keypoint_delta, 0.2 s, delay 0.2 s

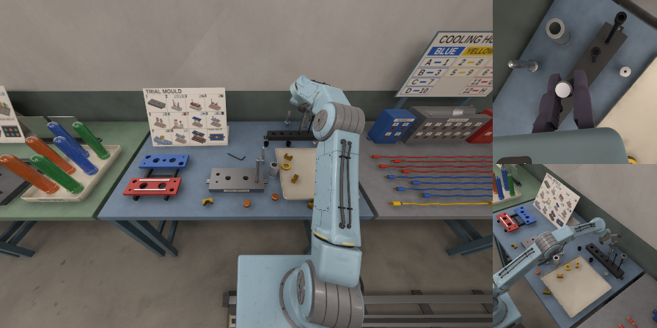R 318 435 787, 44 77 47, 72 1 -69, 15. Base. Head 0 47. Camera 616, 0 73 68, 100 0 0

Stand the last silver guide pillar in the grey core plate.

R489489493512499488491499509 E499500
